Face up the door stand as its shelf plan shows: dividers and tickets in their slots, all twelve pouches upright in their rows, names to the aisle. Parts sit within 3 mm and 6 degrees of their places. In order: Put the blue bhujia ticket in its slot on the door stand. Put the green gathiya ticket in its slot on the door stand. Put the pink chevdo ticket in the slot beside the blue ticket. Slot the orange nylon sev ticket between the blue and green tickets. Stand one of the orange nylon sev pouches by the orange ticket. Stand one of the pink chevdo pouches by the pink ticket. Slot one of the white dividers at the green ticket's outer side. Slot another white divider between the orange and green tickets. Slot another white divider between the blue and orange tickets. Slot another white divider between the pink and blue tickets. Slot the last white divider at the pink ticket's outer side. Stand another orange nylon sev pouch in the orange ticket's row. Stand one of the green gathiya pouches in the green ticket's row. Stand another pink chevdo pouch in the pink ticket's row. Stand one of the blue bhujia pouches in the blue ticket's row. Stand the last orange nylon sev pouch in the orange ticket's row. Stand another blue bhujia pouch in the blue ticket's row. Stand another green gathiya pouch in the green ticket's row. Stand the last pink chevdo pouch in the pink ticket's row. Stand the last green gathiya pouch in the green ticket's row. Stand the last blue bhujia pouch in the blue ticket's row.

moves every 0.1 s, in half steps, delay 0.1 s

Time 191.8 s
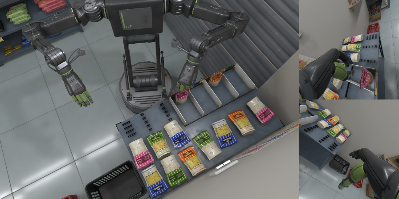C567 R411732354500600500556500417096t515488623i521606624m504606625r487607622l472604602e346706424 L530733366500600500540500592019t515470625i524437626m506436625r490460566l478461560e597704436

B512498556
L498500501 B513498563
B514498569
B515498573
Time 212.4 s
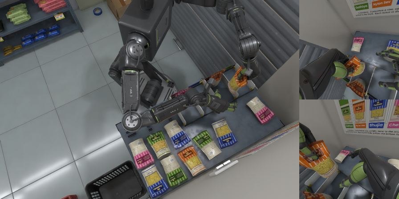C567 R585748352551566556574501432096t515491624i524602625m507602625r490540566l479539559e471724317 L600733373475597504406475522002t518463625i521445625m504447624r488415621l472412609e582689454

R490510461480470514500 L479506512495554486500
R489510459479470512500 L479508512494554487500
R486512456476466512500 L479512515492554489500e523510550
R487512453474464511500 L480518517491554491500
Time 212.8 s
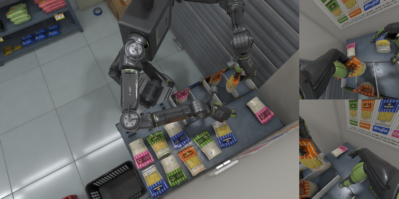C567 R582751342531578554587500450096t515491624i524602625m507602625r490540566l479539559e470720316 L597734375487599508421485559002t518463625i521445625m504447624r488415621l472412609e587691463

R485514450471460511500 L481524518490554492500
R484516445468458510500 L482530520490552492500
R482518439464456508500 L483538521491544494500
R481520438462452505500 L489548522491534497500
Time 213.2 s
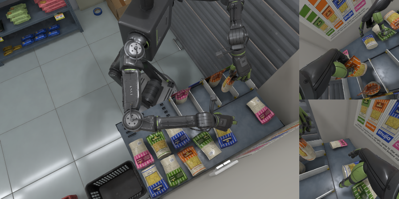C567 R578755330510590542597500477096t515491624i524602625m507602625r490540566l479539559e474719316 L593739378497600504450495586002t519463625i521445625m504447624r488415621l472412609e591696474

R478522437461452500500 L492554520493524497500
R477524438462452497500 L496558515
R475526437462452495500e502494499 L495556511e498526511
R475530437462452490500e497498500 L495556511e501524509
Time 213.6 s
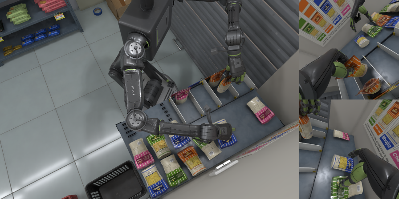C567 R574760315498599516599500512096t515491624i524602625m507602625r490540566l479539559e477719316 L591751382500600500467500594002t519463625i521445625m504447624r488415621l472412609e593705481

R476530441465456488500 L495550511e500522507
R478530452472464488500 L496540508e499524506
R484526463479472490500 L496524505e498518501
R490522475485482493500 Le500502500
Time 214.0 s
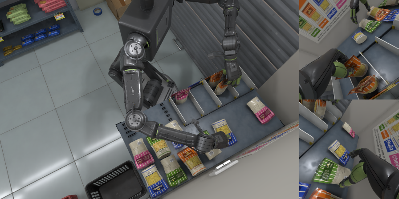C567 R569767301505600492590499543096t515491624i524602625m507602625r490540566l479539559e476720316 L590762383500600500466500594002t519463625i521445625m504447624r488415621l472412609e593711483

R494520487492490496500 L500504503
R496508498496496498500
hold
hold
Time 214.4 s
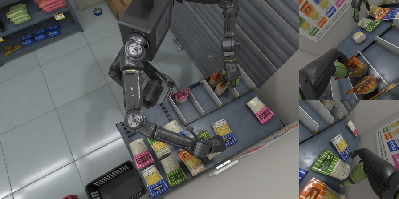C567 R568770297509598485586499551096t515491624i524602625m507602625r490540566l479539559e475721316 L590763383500600500466500594002t519463625i521445625m504447624r488415621l472412609e593711483

hold
R498514504500498500500 L498502504500506500500
R499530506499496498500 L499504506502512499500
R500538507499496498500 L500506507502514499500
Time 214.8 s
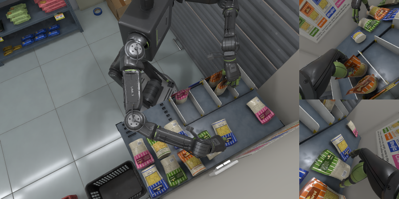C567 R568772297509598485585500552096t515491624i524602625m507602625r490540566l479539559e475722316 L590763384500600500468500595002t519463625i521445625m504447624r488415621l472412609e593711483

R500540507499496498500 L499506506500514497500
R499546506 L497506507500514497500
R500546503 L497506507502512499500
R500540503 L499510506500508500500
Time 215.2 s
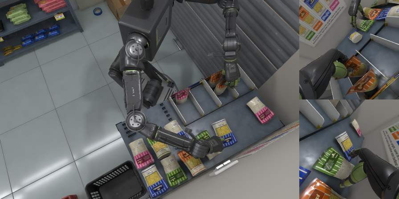C567 R568781298511598485584499554096t515491624i524602625m507602625r490540566l479539559e476725317 L590765384502600501478499598002t519463625i521445625m504447624r488415621l472412609e593712484

R500530503 L499514506
L500510503500502500500
R498502504
hold
